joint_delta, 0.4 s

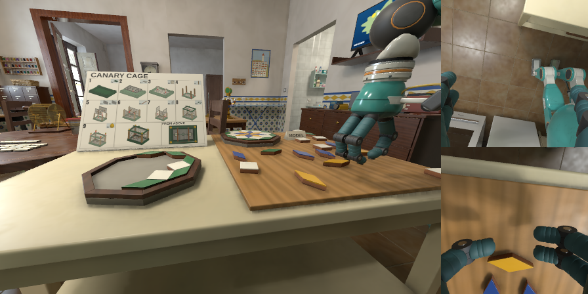R joints 101 114 -85 128 97 -70 -53, 373 -399 43, 1 1 -100, 0 100 1, 39, tips 0 -28 130, 12 27 131, -12 27 131. L joints 146 119 -78 131 -53 112 -40, 289 356 268, 0 -1 -100, 0 -100 1, 126, tips 0 75 145, 12 -74 147, -12 -74 147. Torso joints 367. Base. Head -19 16. Camera 181 -30 156, 91 -31 -27, -32 -95 0

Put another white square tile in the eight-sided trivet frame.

R500625424434536534357501t500500500i500500500m500500500 L501499501499500501500500 B500500500 E501500
